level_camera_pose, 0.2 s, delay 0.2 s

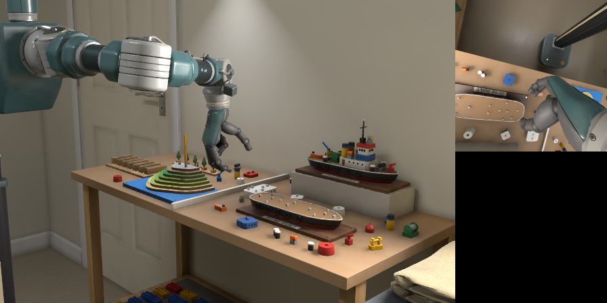R 24 315 1379, 63 75 22, -70 67 -25, 59, tips 15 10 124, 24 84 126, 7 84 126, -10 40 66, -21 39 59. Base. Camera 1279, 0 21 98, 100 0 0
R506579595563575522430567475059t500500500i500500500m500500500r500500500l500500500 B500500500

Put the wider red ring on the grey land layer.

R506579595563574522430567475059t500499500r500500499l500500499 B505490497
